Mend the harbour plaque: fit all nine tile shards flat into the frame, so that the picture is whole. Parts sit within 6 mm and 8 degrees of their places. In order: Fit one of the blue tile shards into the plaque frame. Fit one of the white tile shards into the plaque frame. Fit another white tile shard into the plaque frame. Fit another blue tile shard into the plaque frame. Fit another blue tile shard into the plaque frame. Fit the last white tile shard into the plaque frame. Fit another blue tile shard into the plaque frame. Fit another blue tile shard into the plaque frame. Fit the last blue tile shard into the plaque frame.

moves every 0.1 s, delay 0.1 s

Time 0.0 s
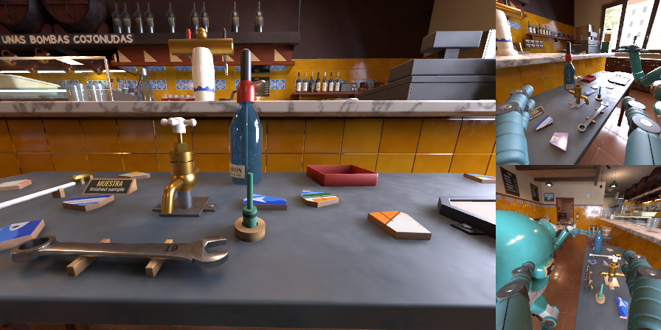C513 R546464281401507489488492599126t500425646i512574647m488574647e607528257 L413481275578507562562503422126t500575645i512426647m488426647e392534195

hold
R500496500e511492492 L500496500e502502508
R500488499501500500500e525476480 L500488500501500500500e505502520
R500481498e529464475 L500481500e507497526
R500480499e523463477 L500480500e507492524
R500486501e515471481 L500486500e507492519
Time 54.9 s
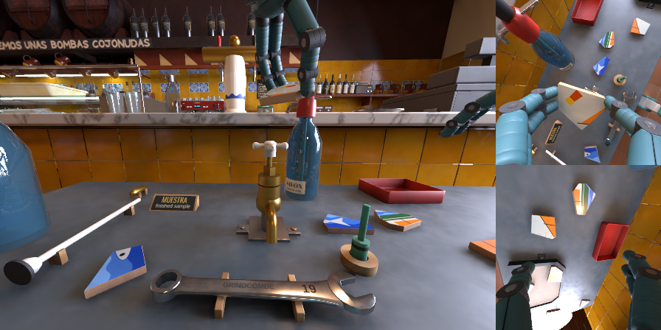C513 R597507309516590539478464591126t500425646i512574647m488574647e637472234 L515482320526591533533524409065t500546645i512464646m488464647e427449303

B500464499
B500463500
L500500500 B500462500
B500461500
B500461500
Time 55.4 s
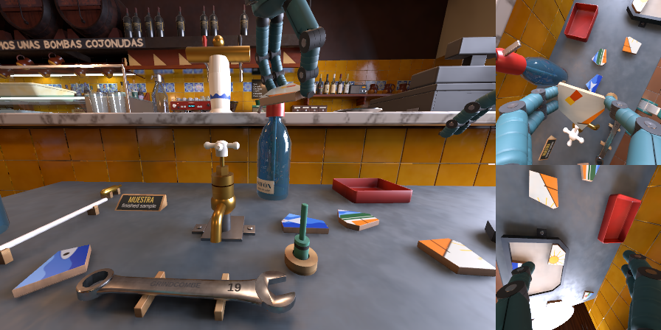C513 R597507309516590539478464591126t500425646i512574647m488574647e636472234 L515482320526591533533524409065t500546645i512464646m488464647e427449302

B500460500
B500460499
B499459499
B499459500
B500459500
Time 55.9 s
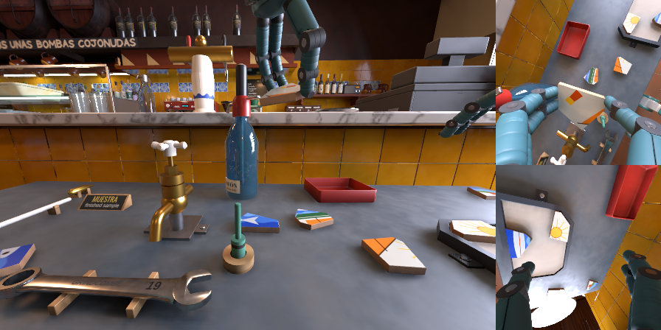C513 R597507309516590539478464591126t500425646i512574647m488574647e636472234 L515482320526591533533524409065t500546645i512464646m488464647e427449302

B500459500
B500459500
B500459500
B500460499
B500460499
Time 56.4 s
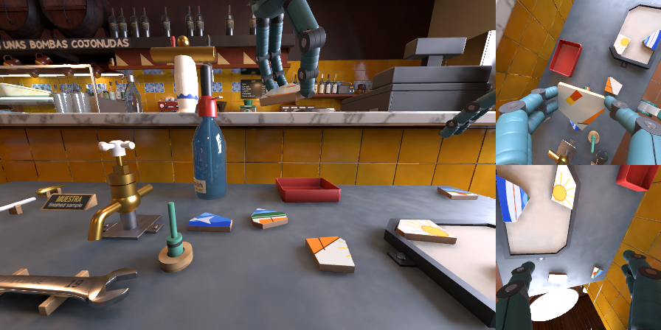C513 R597507309516590539478464591126t500425646i512574647m488574647e636472234 L515482320526591533533524409065t500546645i512464646m488464647e427449302

B500461500
B500462500
B500462500
B499463500
B499463500
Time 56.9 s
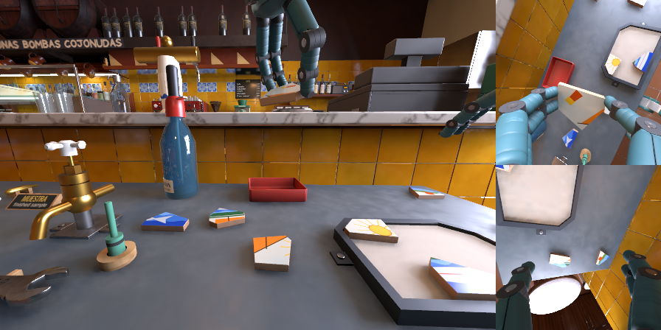C513 R597507309516590539478464591126t500425646i512574647m488574647e637472234 L515482320526591533533524409065t500546645i512464646m488464647e427449302

B500465499
B500466499
B500467500
B500468500
B500470500
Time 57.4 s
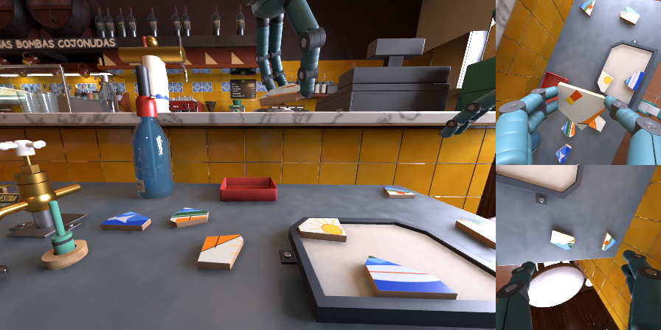C513 R597507309516590539478464591126t500425646i512574647m488574647e637472234 L515482320526591533533524409065t500546645i512464646m488464647e427449302

B500472500
B500473500
B500474500
B500476500
B500478500
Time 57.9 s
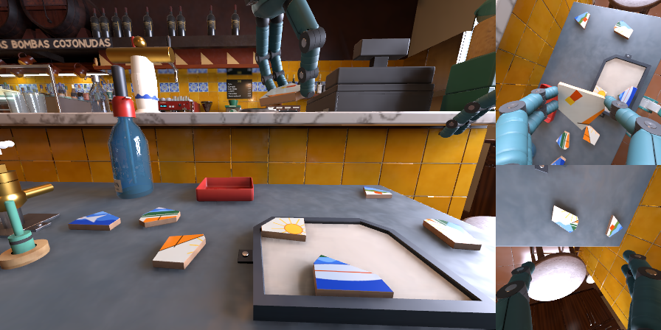C513 R597507309516590539478464591126t500425646i512574647m488574647e637472234 L515482320526591533533524409065t500546645i512464646m488464647e427449302

B500480499
B500481499
B500483500
B500485500
B500488500
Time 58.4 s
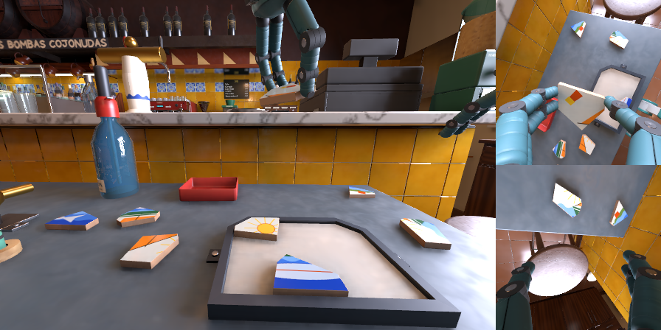C513 R597507309516590539478464591126t500425646i512574647m488574647e638472234 L515482320526591533533524409065t500546645i512464646m488464647e428449302

B500490500
B500491500
B500493500
B500496500
B500498500
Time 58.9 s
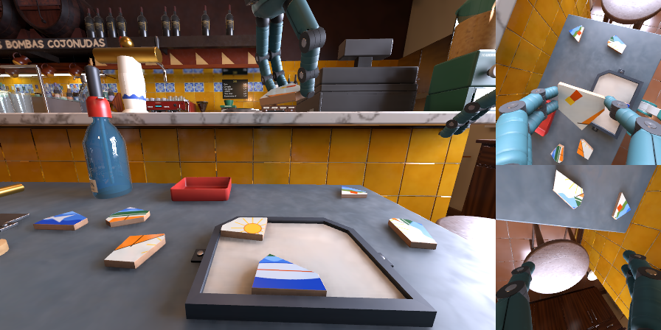C513 R597508309516590539478464591126t500425646i512574647m488574647e638472234 L515482320526591533533524409065t500546645i512464646m488464647e428449302

hold
hold
hold
L504510497500506503500
L508521494501513506500
L513530492502518508500
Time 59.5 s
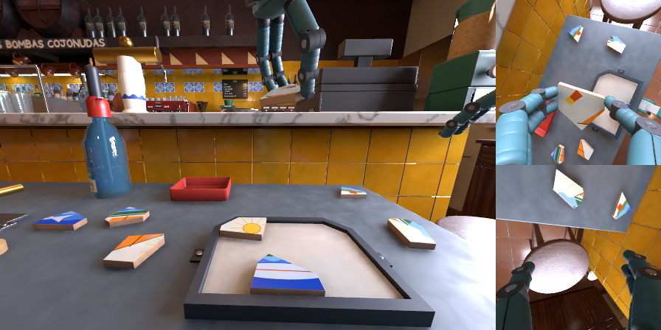C513 R597507309516590539478464591126t500425646i512574647m488574647e639472234 L516484319526591532530524408065t500546645i512464646m488464647e429450303

L515534490503521508500
L516541488506525507500
L517545487507528506500
L518545487505529507500
L518544488502528511500
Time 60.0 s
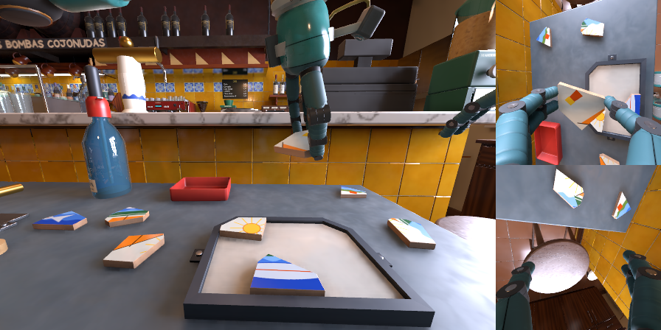C513 R597507309516590539478464591126t500425646i512574647m488574647e639472234 L524504314526592529487534407065t500546645i512464646m488464647e435459305

L516542490498526514500
L515539492494524516500
L512532494491520516500
L508526496490517515500
L505519498490512512500
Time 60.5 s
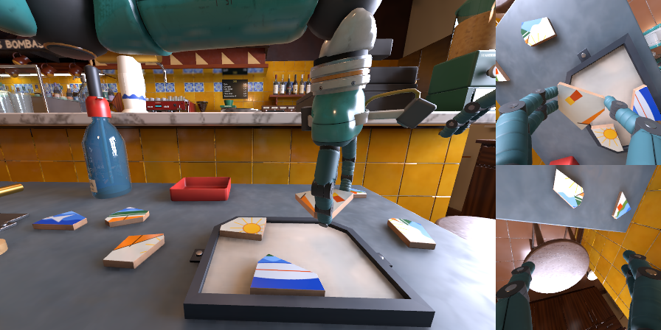C513 R597507309516590539478464591126t500425646i512574647m488574647e638472234 L532526308513598513439519423065t500546645i512464646m488464647e450468305

L502514499491508510500t500489500i500510498
L501507500495505506500
hold
hold
hold
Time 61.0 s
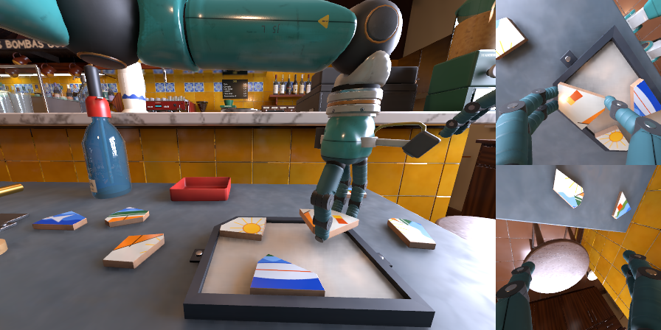C513 R597507309516590539478464591126t500425646i512574647m488574647e638472234 L533532307500600500427500431065t500547645i512465646m488464647e459470303

L499500501
L498502502
L497503503
L497503503500499500500
L498503503
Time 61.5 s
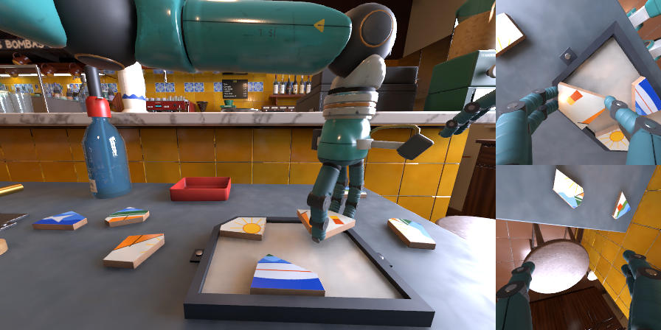C513 R597507309516590539478464591126t500425646i512574647m488574647e639472234 L532533308500600500427500431065t500547645i512465646m488464647e459471304

L498503503
L497503503
L497503503
L498504502
L499504501
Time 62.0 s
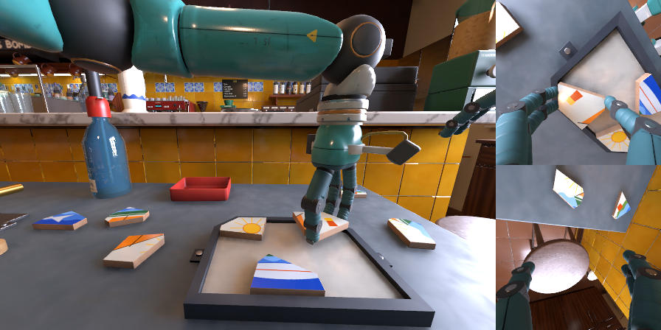C513 R597507309516590539478464591126t500425646i512574647m488574647e639472234 L531535310500600500428500431065t500547645i512465646m488464647e457472304

L500504501
L500504500
L500505500
L500505500
L500499500
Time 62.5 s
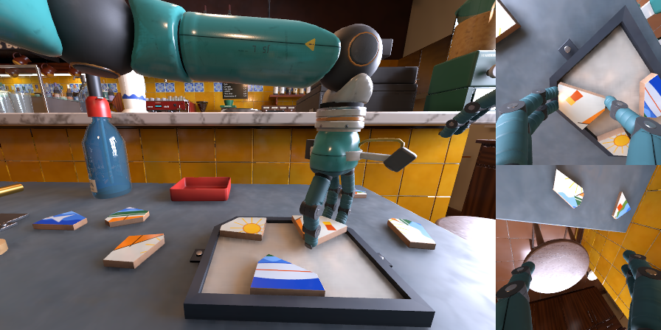C513 R597507309516590539478464591126t500425646i512574647m488574647e639472234 L531537310500600501428501431065t500547645i512465646m488465646e457473304

L499499499
hold
hold
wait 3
L500498500
L501497500
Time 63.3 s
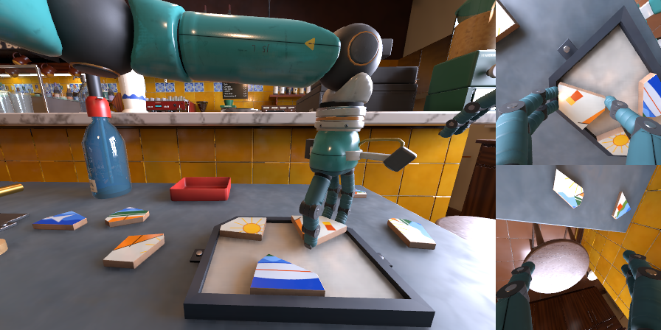C513 R597507309516590539478464591126t500425646i512574647m488574647e638472234 L531537310500600500428500431065t500547646i512465646m488465646e457473304

L502498501
L502501502
L501503501
L500505500
L500505500
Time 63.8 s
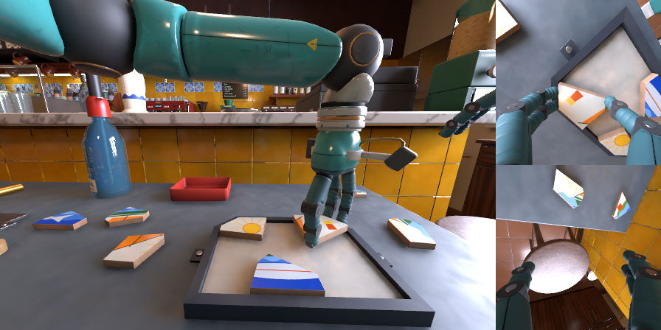C513 R597507309516590539478464591126t500425646i512574647m488574647e638472234 L531537310500600500428500431065t500547646i512465646m488465646e458473304

L500500500
hold
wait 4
Lt500492500i500505500m500504500
Lt500499500i500501500m500501500
Lt500501500i500499500m500499500
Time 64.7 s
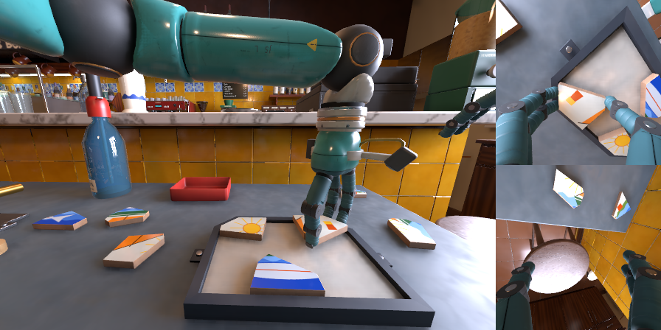C513 R597507309516590539478464591126t500425646i512574647m488574647e639472234 L531537310500600500428500431065t500547646i512465646m488465646e458473304

Lt500503500i500498500m500498500
Lt500503500i500497500m500496500
Li500497500
Lt500499500i500497500
Lt500497500m500498500
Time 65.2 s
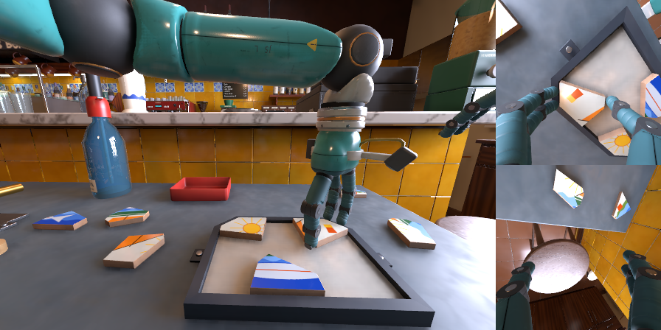C513 R597507309516590539478464591126t500425646i512574647m488574647e639472234 L531537310500600500428500431072t500551646i512462646m488462646e458473304

Lt500496500i500499500m500498500
hold
Lt500498500
hold
hold
hold
hold
hold
Lm500501500
hold
hold
Li500499500
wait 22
Lm500501500
hold
hold
hold
hold
hold
hold
hold
hold
hold
L498487500
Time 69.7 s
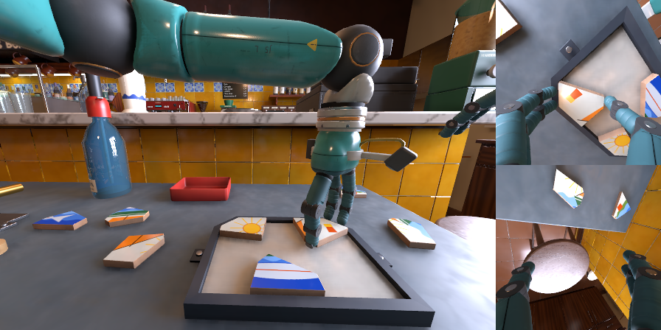C513 R597507309516590539478464591126t500425646i512574647m488574647e638472234 L531537310500600500428500431070t500548646i512460646m488461646e458473304

L496476500501498499500t500501500i500498500m500498500
L486477501505494495500t500508500i500486500m500486500
L474485501508489491500i500486501
L461490503510484488500t500506500
L452493503510481487500m500495500
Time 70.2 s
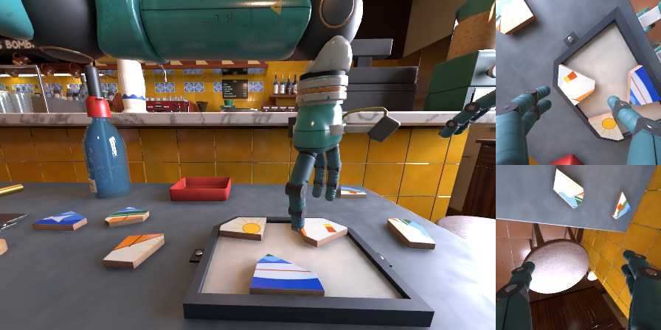C513 R597507309516590539478464591126t500425646i512574647m488574647e638472234 L523527311509599510437513423087t500554646i512449647m488450647e448468305

L447496503511479487500
L445498503510478488500
L446499503507478491500
L446500504503478494500
L446500505499478497500
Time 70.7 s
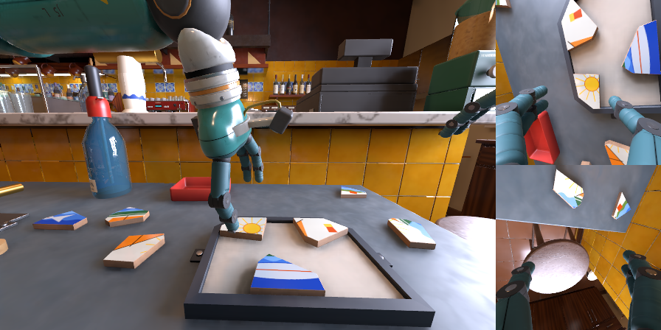C513 R597507309516590540478464591126t500425646i512574647m488574647e639472234 L495526314520593532477537410091t500555646i512447647m488447647e412468301

L446500506496478498500
L446500506495478499500
L446500506494478500500
L446500505494478500500e468488472
L446500506496478500500
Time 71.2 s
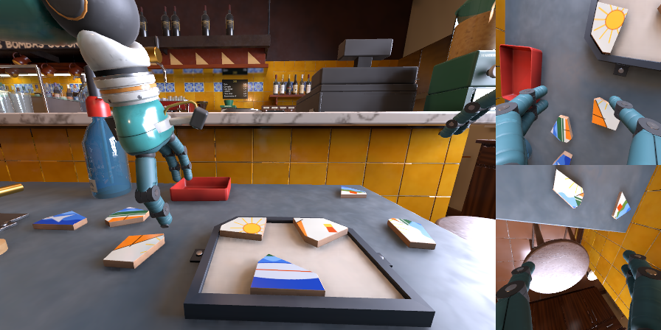C513 R597507309516590539478464591126t500425646i512574647m488574647e639472234 L465526317509595531516530406091t500555646i512447647m488446647e389466287

L446500506498478499500
L446500505499477498500
L445501505500477498500
L446502505500478499500
L446504506496478499500
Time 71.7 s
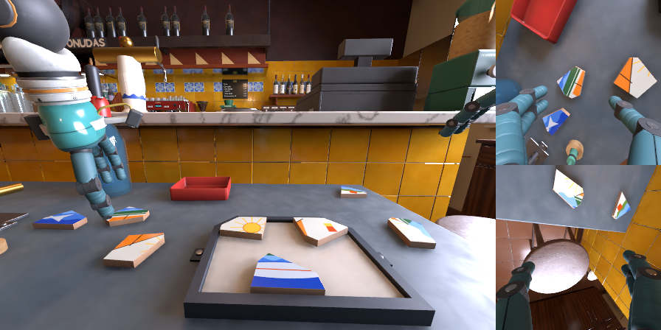C513 R597507309516590540478464591126t500425646i512574647m488574647e639472234 L436526320499595530554526420091t500555646i512447647m488446647e373460269

L447507506492478497500
L453512506488480496500
L462517505486483496500e500500499
L477519504485487496500
L491516503487491496500
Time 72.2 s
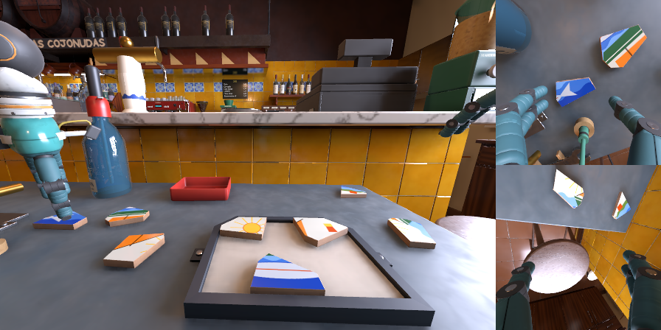C513 R597507309516590539478464591126t500425646i512574647m488574647e639472234 L412532323497599510581508442091t500555646i512446647m488446647e368458260

L498511500492496498500
hold
L500499499500500500500
hold
hold
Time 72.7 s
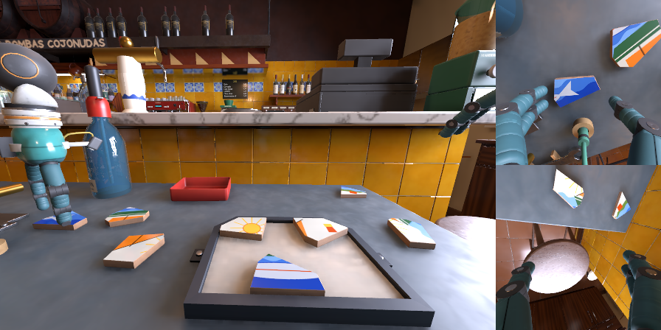C513 R597507309516590539478464591126t500425646i512574647m488574647e638472234 L411535323500600500584500446091t500555646i512446647m488446647e370461263

L500501501
L500502502
L500503503
L500504504
L500504504
L500504504
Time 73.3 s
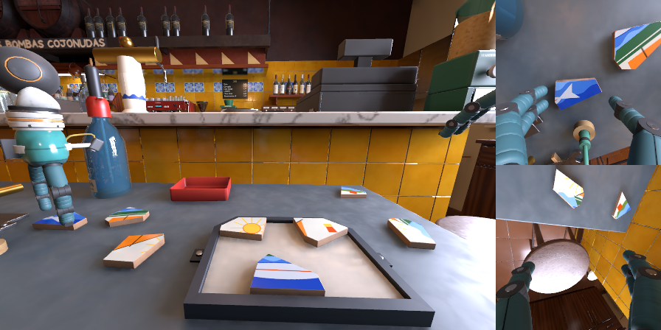C513 R597507309516590539478464591126t500425646i512574647m488574647e638472234 L410536324500600500584500446091t500555646i512446647m488446647e370461264

L500504504
L500505502
L500505501
L500506500
L500506500t500493500i500503500m500504500
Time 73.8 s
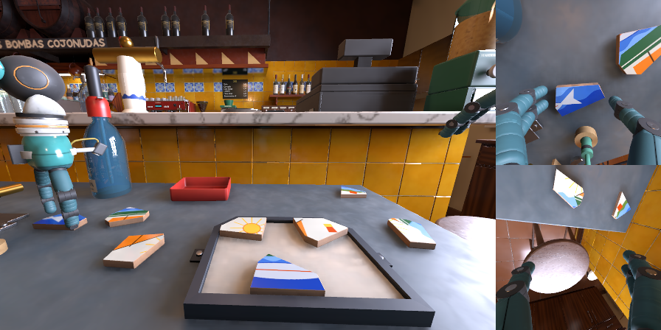C513 R597507309516590539478464591126t500425646i512574647m488574647e639472234 L411539325500600500584500446091t500555646i512446647m488446647e371463265

L500506500t500492500i500504500m500505500
L500505500i500504500
Lt500503500i500504500m500505500
Li500504500m500505500
Li500504500m500505500
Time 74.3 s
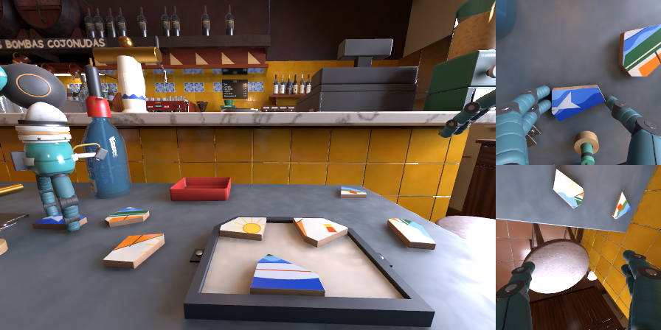C513 R597507309516590539478464591126t500425646i512574647m488574647e638472234 L411541325500600500584500446081t500550646i512451647m488452647e371464266

Li500505500m500505500
Li500505500m500505500
Li500505500m500505500
Li500505500m500505500
Li500505500m500505500
